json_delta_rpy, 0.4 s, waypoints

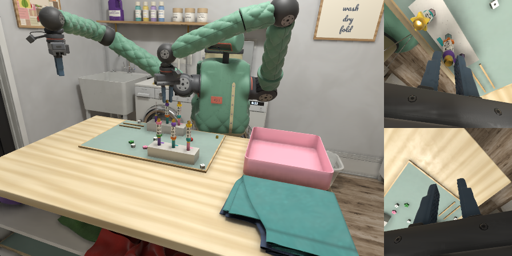R 519 -738 1150, 0 0 -100, -77 -64 0, 28. L 432 -296 1028, 0 0 -100, 45 -89 0, 21. Camera 1542 -135 1322, -93 -3 -36, -5 100 3

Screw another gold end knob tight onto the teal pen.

{"right": {"position": {"x": 0.4, "y": 0.0, "z": -0.2}}, "left": {"position": {"x": 0.5, "y": -0.6, "z": 0.2}, "rotation": {"roll": 0.1, "pitch": -0.1, "yaw": 17.9}}}
